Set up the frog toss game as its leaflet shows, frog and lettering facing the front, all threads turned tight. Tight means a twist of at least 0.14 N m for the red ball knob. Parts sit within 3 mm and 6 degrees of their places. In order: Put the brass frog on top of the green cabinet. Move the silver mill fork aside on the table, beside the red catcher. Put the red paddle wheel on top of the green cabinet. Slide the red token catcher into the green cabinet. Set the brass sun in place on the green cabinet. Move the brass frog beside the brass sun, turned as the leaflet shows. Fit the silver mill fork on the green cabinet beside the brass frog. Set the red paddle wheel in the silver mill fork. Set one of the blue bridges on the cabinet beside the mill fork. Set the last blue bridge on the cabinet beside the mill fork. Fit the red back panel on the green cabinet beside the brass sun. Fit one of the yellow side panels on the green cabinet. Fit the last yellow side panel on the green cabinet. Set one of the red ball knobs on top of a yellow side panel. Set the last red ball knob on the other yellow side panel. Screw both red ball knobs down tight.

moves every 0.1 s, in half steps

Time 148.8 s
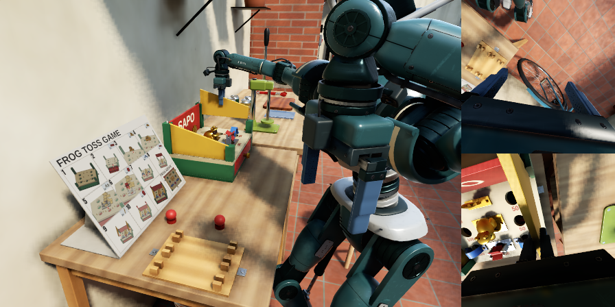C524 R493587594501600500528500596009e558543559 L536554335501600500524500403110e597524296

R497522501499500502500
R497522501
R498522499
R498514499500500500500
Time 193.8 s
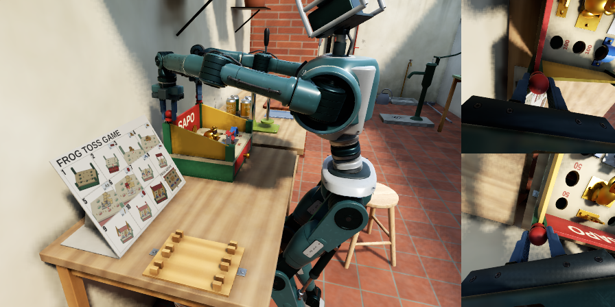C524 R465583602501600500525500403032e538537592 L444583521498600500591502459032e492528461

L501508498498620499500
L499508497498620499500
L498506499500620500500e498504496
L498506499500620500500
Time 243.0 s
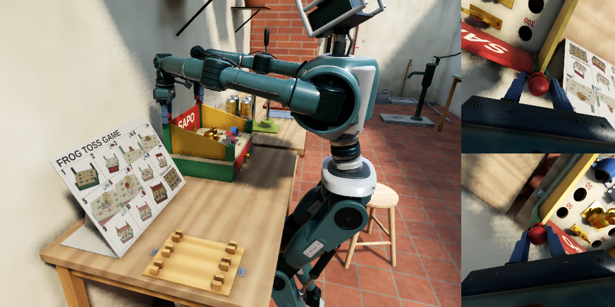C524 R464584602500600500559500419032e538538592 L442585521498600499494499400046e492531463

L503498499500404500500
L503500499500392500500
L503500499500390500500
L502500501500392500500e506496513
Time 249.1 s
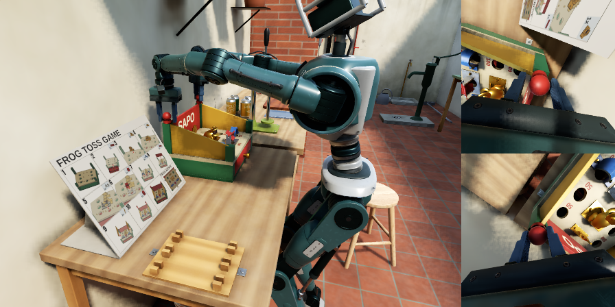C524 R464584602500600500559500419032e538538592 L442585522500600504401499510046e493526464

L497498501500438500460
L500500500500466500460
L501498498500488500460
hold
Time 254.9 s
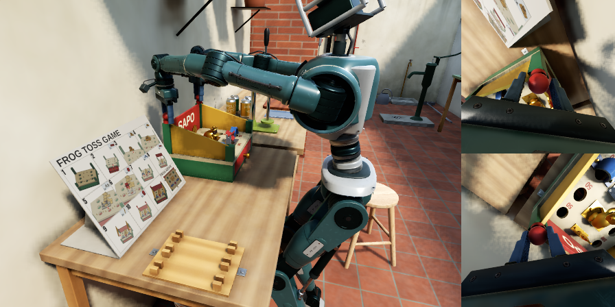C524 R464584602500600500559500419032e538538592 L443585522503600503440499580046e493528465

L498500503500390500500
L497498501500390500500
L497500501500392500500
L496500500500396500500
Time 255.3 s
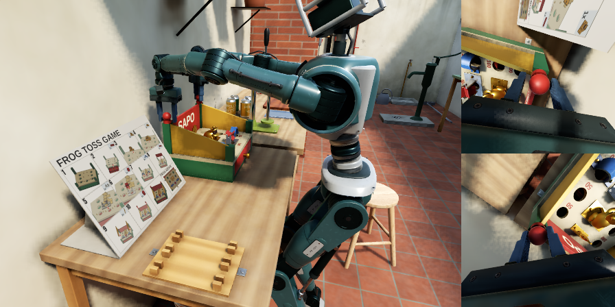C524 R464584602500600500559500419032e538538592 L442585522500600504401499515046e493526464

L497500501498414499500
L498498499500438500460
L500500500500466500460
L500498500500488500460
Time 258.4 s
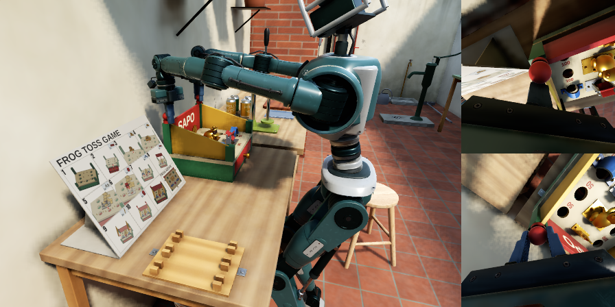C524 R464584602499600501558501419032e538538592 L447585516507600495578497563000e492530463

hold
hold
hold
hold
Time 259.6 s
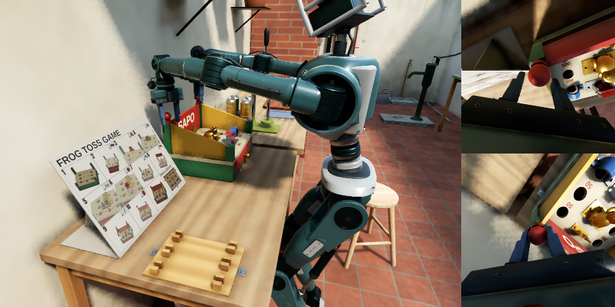C524 R464584602500600500558500419032e538538592 L446586517508600494578497562050e492530464

R496506507502500501500 L498500503502498501500
L488498512504500505500
L477494521508500510500
L473492525510500511500
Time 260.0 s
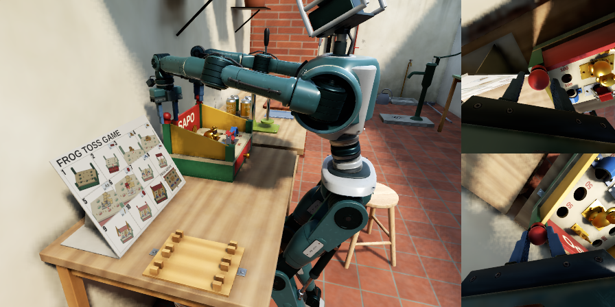C524 R464584602500600500558500419032e538538592 L444585519503600499578498563050e492530464

L476492523508500510500
L484496514505500508500
hold
hold
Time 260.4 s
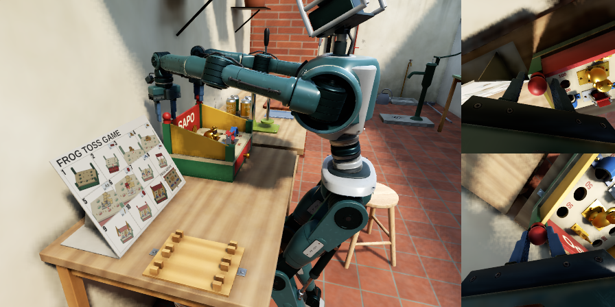C524 R464584602500600500558500419032e538538592 L441583522499600502578500563050e493530466

hold
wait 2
L496504502
hold
hold
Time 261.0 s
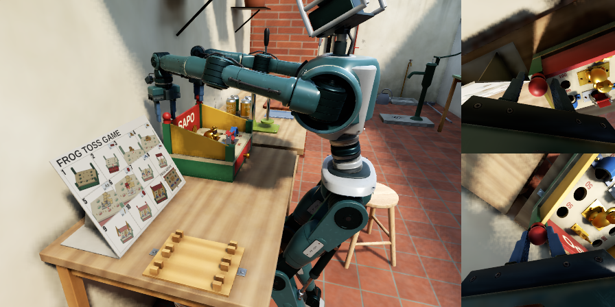C524 R464584602500600500558500419032e538538592 L441584522499600502578500563050e493530466

hold
L503498499499500497500
L506496499498500496460
L503496499497500498460
L502500501498500499460
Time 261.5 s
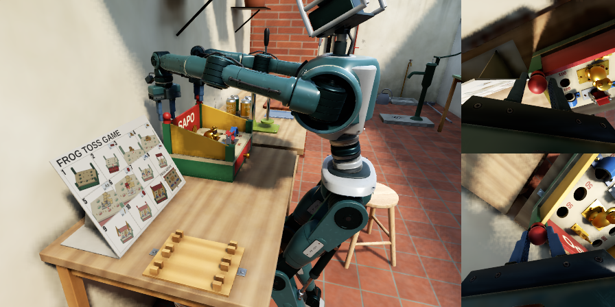C524 R464584602500600500558500419032e538538592 L442583521500600501578499563040e493530467

L499502502500500500464
hold
hold
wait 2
L501502503500518500500
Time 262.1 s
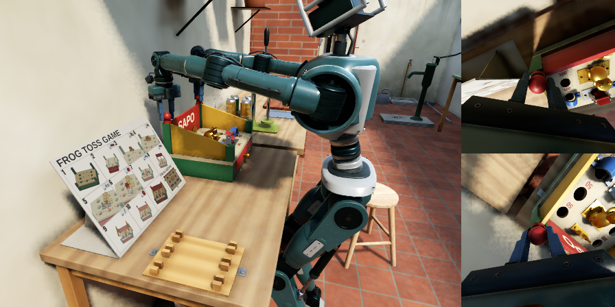C524 R464584602500600500558500419032e538538592 L442583521500600500578500563032e493530466

L501502503500534500500
L499502502500542500500
L499502502501542498500
L499502502499528497500
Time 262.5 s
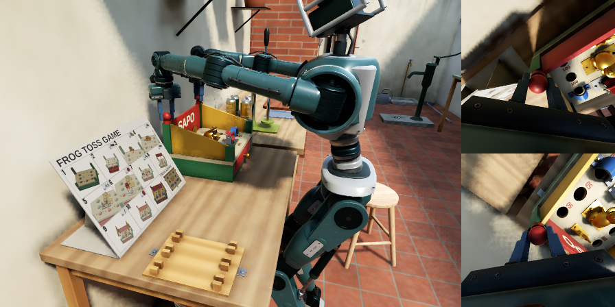C524 R464584602500600500558500419032e538538592 L442583521500600501591500541032e493530466

hold
hold
hold
L499502502500510500500
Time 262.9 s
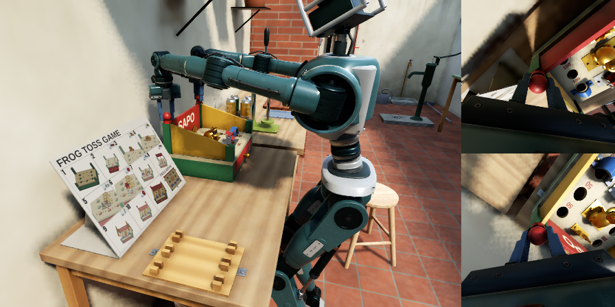C524 R464584602500600500558500419032e538538592 L442583521501600500593499537031e493531467

L499502502500520500500
L499502502500526500500
L499502502500526500500
hold
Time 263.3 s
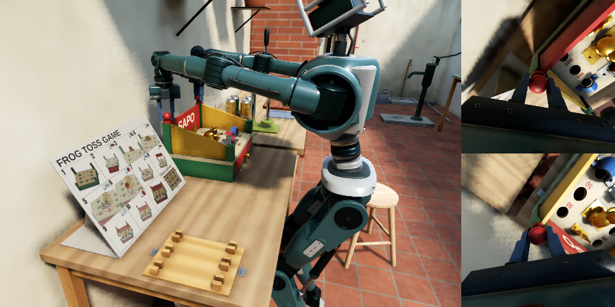C524 R464584602500600500558500419032e538538592 L442583521501600500597499523032e493531466

L499502502500508500500
hold
hold
R494508506501498503510 L499502502500502500510
R494508506501498503516 L498502503498500499516
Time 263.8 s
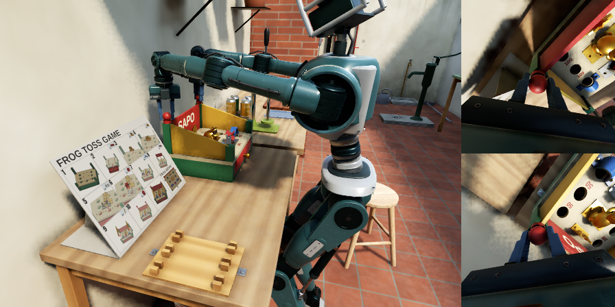C524 R464584602499600500559500419038e538538592 L442583521501600500597499523036e493531466

L499500502
R500498500502498501500
R501498498
R501496498500500500522 L500496500500500500522
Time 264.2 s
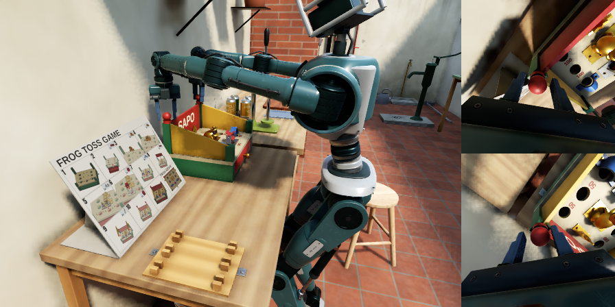C524 R464585602498600501559501420048e539538593 L442583522501600500597499523048e493531467

R500480500500500500500 L499480502
R503456499 L503456499
R521432492 L520434494
R542426486 L539424486
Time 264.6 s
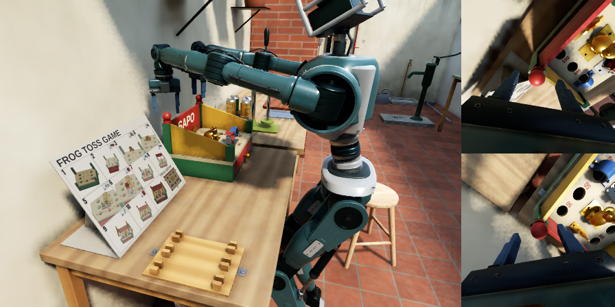C524 R464579602498600500559501420070e540535594 L442577522501600500597499523070e494526466

R565444482 L561442481502500501500
R580472477 L576468476
R586486475 L582484473
R584488474e566498553 L584486474e502466431
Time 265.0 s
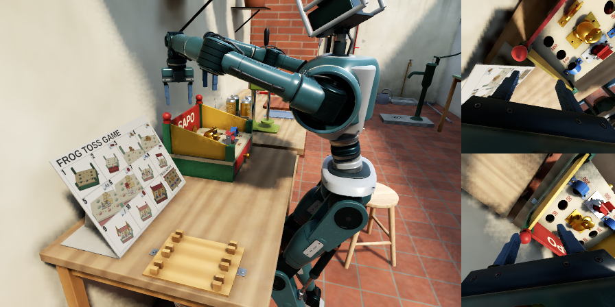C524 R480569597498600501559502420070e553534607 L458567516500600500597500523070e492517449

R575490478e562482540 L575488478
R558494482e549478528 L555490482
R536498487e528484515 L534494490
R515500495e513492506 L514498497
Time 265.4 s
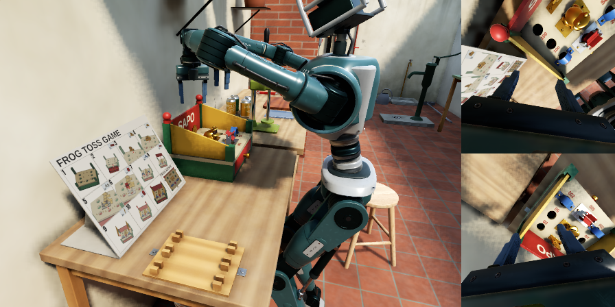C524 R492567593498600501559502420070e563530613 L470564512500600500597500523070e493512440

hold
R500500500
L500500500
hold
hold
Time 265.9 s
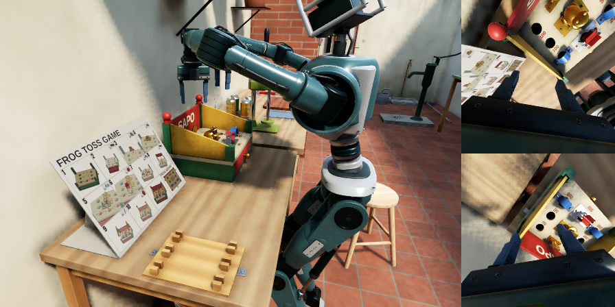C524 R492567593498600500559501420070e564530613 L470564512501600500597499523070e493512440

L501500498
hold
hold
hold
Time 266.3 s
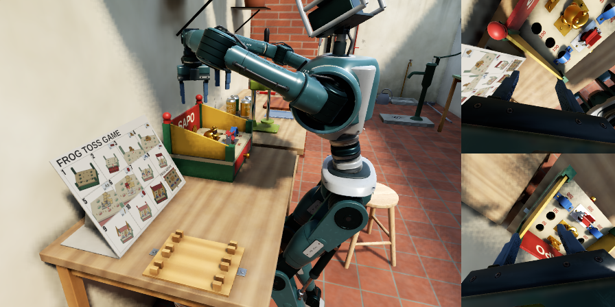C524 R492567593498600500559501420070e563530613 L470564512501600500597499523070e493512440

hold
hold
hold
hold
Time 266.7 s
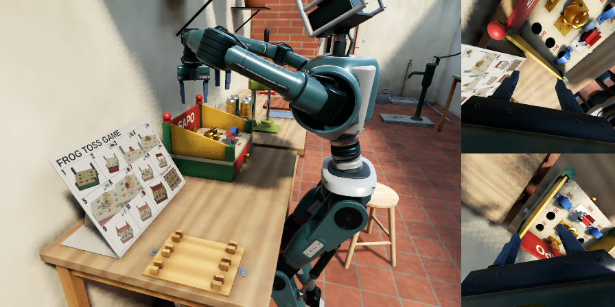C524 R492567593498600500559501420070e563530613 L470564512501600500597499523070e493512440

L502500501
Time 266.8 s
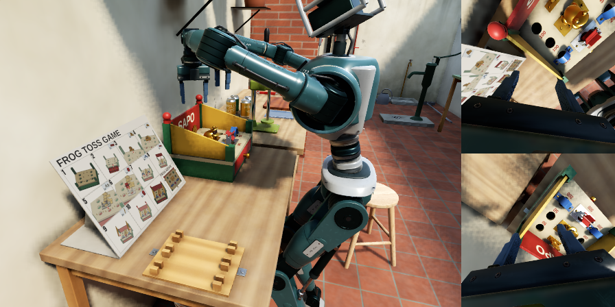C524 R492567593498600500559501420070e563530613 L470564512501600500597499523070e493512440

done
